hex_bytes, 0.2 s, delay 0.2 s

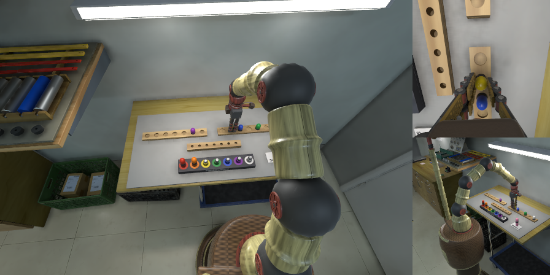R 146 806 605, 1 100 0, -9 1 100, 25. Camera 861, 0 84 55, 100 0 0

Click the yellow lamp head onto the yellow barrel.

95665076C800800800FF3
